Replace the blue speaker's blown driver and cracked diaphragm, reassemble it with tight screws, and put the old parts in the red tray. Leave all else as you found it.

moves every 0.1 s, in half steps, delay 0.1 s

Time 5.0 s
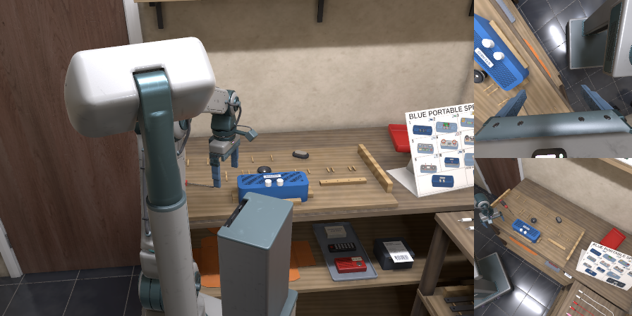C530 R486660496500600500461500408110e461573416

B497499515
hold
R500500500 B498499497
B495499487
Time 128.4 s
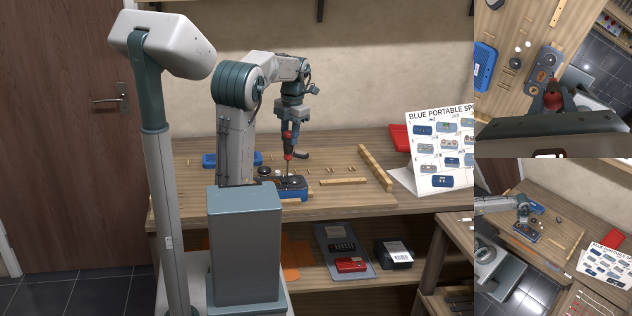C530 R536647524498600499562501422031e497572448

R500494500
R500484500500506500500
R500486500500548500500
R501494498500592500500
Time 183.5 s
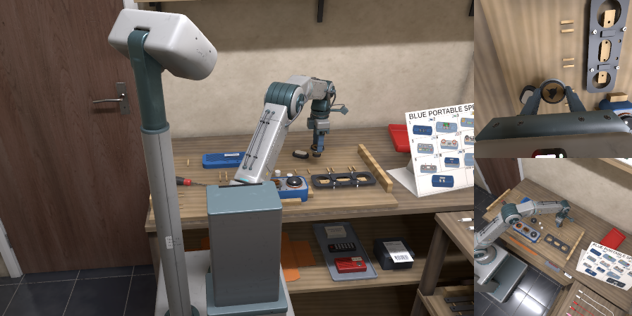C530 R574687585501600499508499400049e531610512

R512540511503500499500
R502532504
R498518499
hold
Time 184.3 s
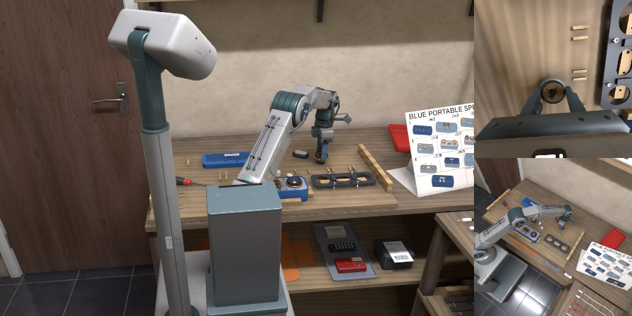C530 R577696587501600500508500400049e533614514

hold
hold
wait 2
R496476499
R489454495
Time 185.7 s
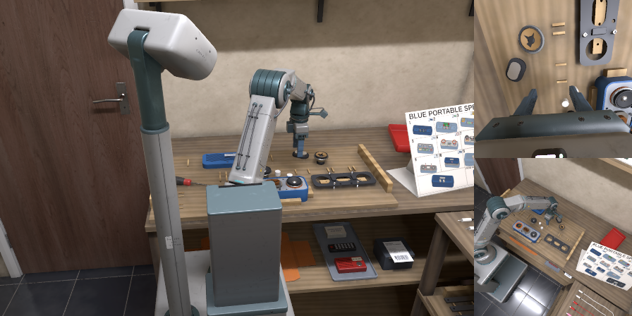C530 R549684574501600501508501400065e516591499

R404502456
R407502455
R418502461
R435504470
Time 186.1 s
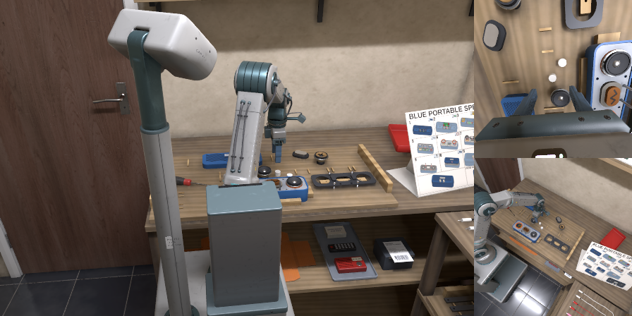C530 R528684565501600501508501400065e507583489

R464502485
hold
R500500500499500502500
hold
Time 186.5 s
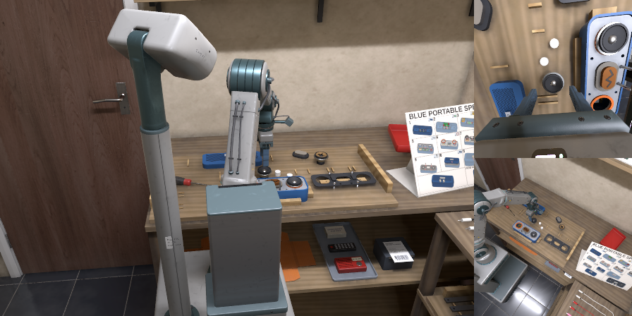C530 R519685561501600501508500400065e503581485

R501504498
R503526499
R502548501
R502550501
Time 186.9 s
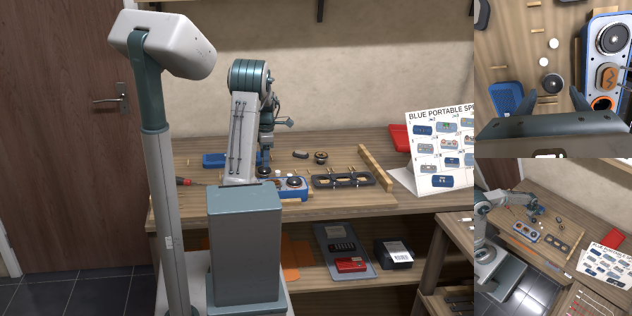C530 R519687560500600500508500400065e504582487

R500538500
R500520500
hold
hold
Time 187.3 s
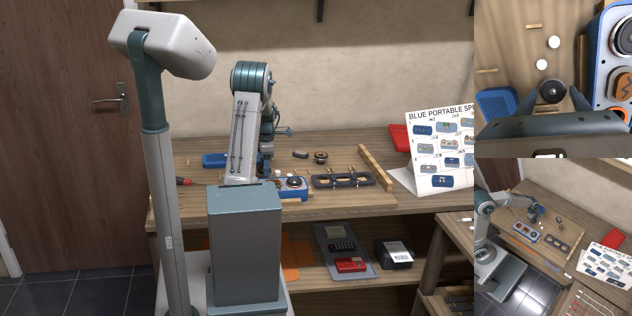C530 R519696561500600500508500400065e505584491

hold
R500500500500500500460
R500500500500500500460
R500500500500500500460
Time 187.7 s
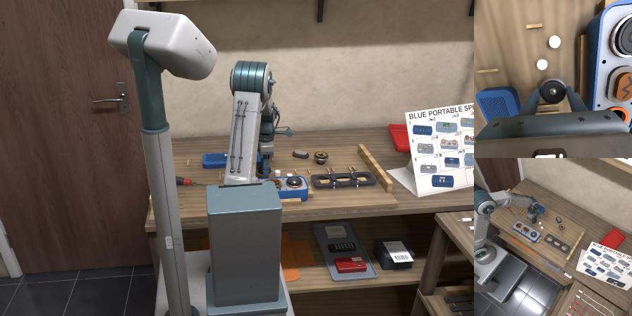C530 R519695561500600500508500400049e505584491

R500500500500500500490
R500500500500500500490
R500500500500500500490
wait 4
R499468497
R497436491
R489422470
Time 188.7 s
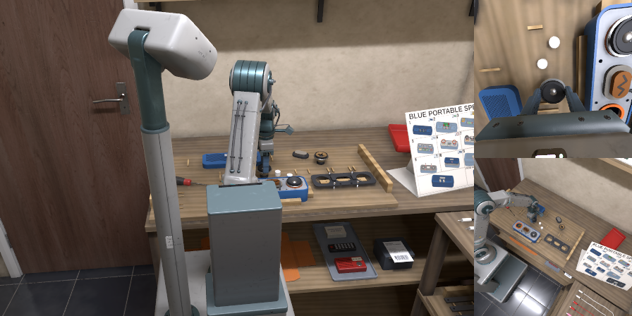C530 R519691560500600500508500400049e505583489

R480426452
R470438431
R463454416
R460476410
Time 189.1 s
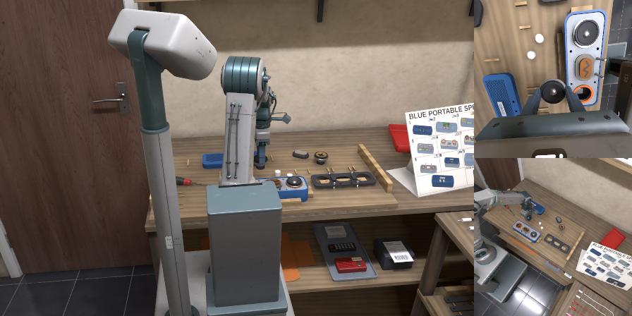C530 R513675546500600501508501400049e499575469

R462492411
R468510427
R477522448
R488518475
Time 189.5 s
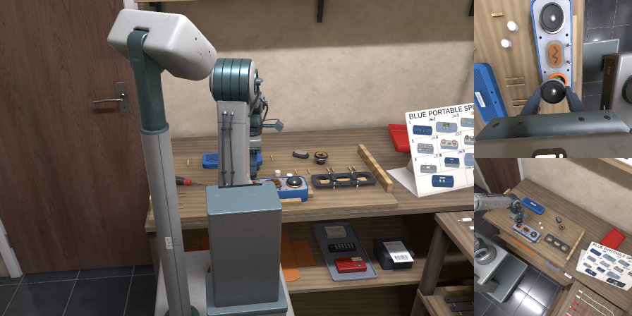C530 R506677530500600501508501400049e494572455

hold
hold
hold
R502512501
R501526503
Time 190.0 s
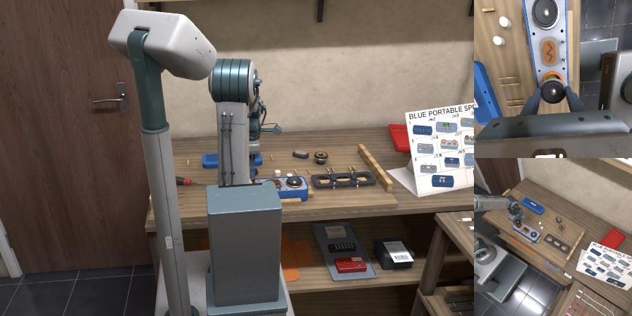C530 R505678529500600500508500400049e494572455

R501528503
R500524500
R501520498
R500520500
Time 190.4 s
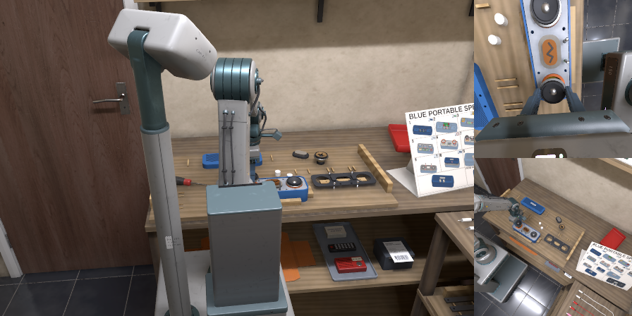C530 R505683530500600500508500400049e495573458

R500522500
R500522500
R500520500
R500518500
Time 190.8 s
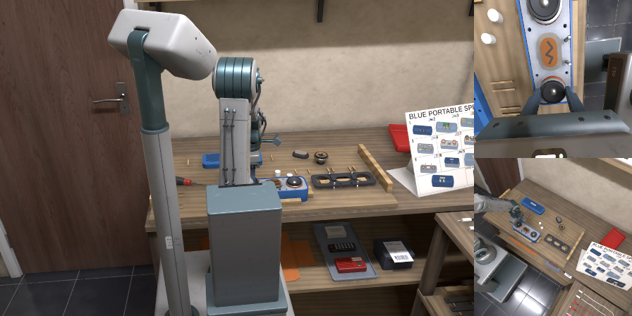C530 R505688529500600500508500400049e496573462

R500512500
hold
hold
R500504500500498500517
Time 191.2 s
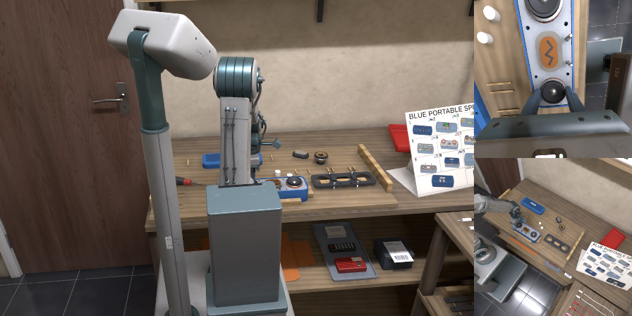C530 R505690530500600500508500400049e496573463

hold
R500504500500500500500
hold
hold
hold
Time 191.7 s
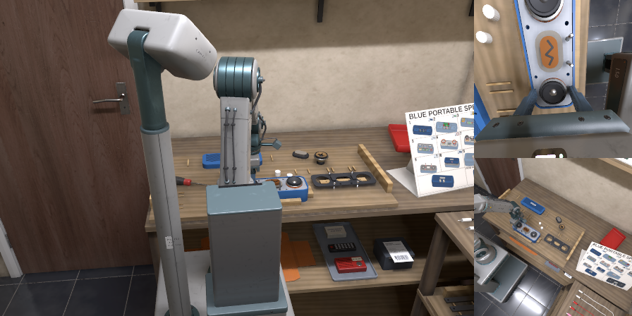C530 R505690530500600500508500400066e496574463

R503474499
R507448500500500500488
R530446502
R555460504500500500481
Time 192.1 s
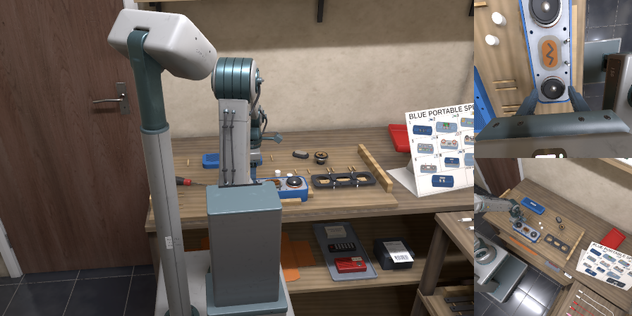C530 R508682530500600500508500400054e496573458

R575480508
R578498507
R556524507498500499500
R529542503
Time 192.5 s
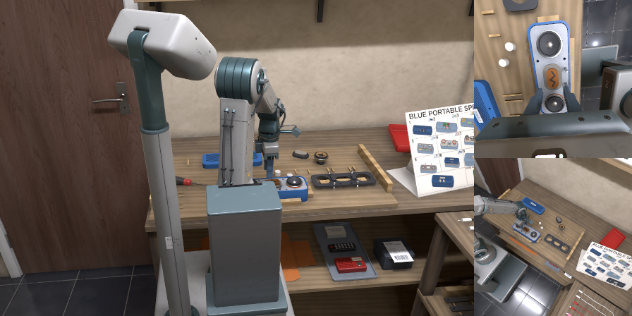C530 R522680531500600500508500400041e498573460

R509544501
R503536499
R500524500
R500512500
